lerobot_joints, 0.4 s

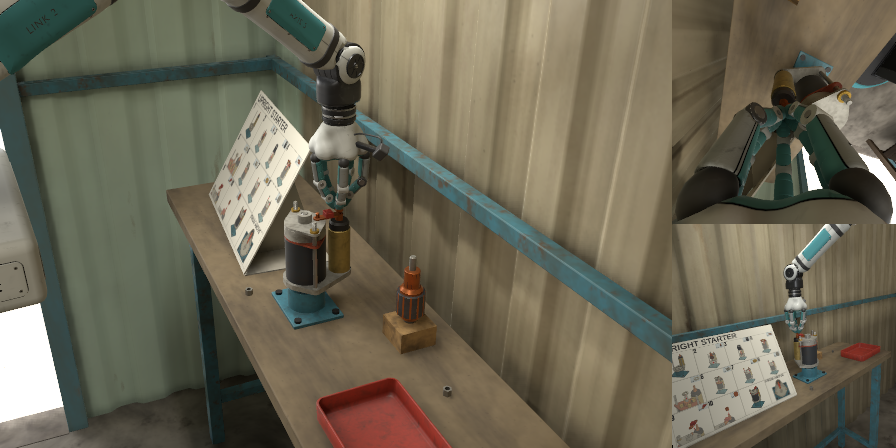R joints -17 56 71 0 53 -127, 690 199 216, 0 0 -100, -81 59 0, 3, tips 0 -8 146, 10 -2 148, 4 8 149, -7 8 148, -10 -3 147. Torso joints 898. Camera 133 -825 757, 42 78 -45, 88 -47 0
{"j1.pos": -17.4, "j2.pos": 55.9, "j3.pos": 71.4, "j4.pos": 0.2, "j5.pos": 52.6, "j6.pos": -126.8, "grip.pos": 2, "thumb_x.pos": 0.0, "thumb_y.pos": -8.3, "thumb_z.pos": 146.1, "index_x.pos": 9.7, "index_y.pos": -1.8, "index_z.pos": 147.6, "middle_x.pos": 4.3, "middle_y.pos": 8.2, "middle_z.pos": 148.8, "ring_x.pos": -7.1, "ring_y.pos": 8.3, "ring_z.pos": 147.9, "little_x.pos": -10.2, "little_y.pos": -2.6, "little_z.pos": 147.1, "t1.pos": 898.4}

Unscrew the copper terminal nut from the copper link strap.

{"j1.pos": -17.3, "j2.pos": 56.3, "j3.pos": 71.0, "j4.pos": 0.1, "j5.pos": 52.8, "j6.pos": -166.5, "grip.pos": 13, "thumb_x.pos": 0.0, "thumb_y.pos": -21.2, "thumb_z.pos": 147.0, "index_x.pos": 20.0, "index_y.pos": -6.7, "index_z.pos": 146.5, "middle_x.pos": 12.4, "middle_y.pos": 16.6, "middle_z.pos": 146.9, "ring_x.pos": -12.2, "ring_y.pos": 16.8, "ring_z.pos": 146.8, "little_x.pos": -20.2, "little_y.pos": -6.6, "little_z.pos": 147.0, "t1.pos": 898.0}
